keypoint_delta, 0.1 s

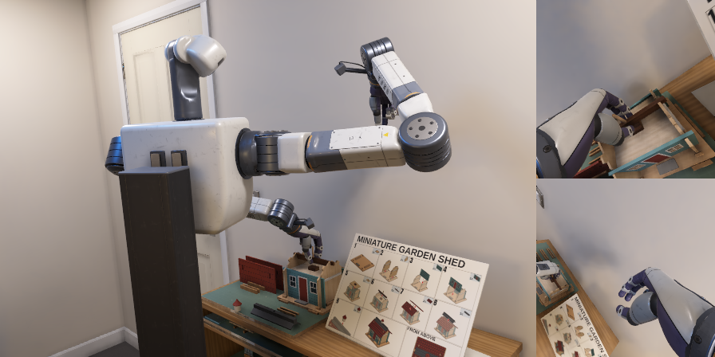R 310 79 1286, 0 100 0, 39 0 92, 14, tips 15 32 124, 23 61 126, 6 61 125, -10 40 66, -21 39 59. L 119 513 1482, 8 99 8, -72 11 -68, 9, tips 15 -35 124, 24 -59 125, 6 -59 125, -10 -42 56, -22 -42 51. Base. Camera 668, -1 15 99, 100 7 0

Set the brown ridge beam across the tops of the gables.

R500500500499500496502500505t500500500i500501500m500501500r500500500l500500499 L500499500497501497503500503t500502500i500498500m500498500r500501502l500501502 B500500500
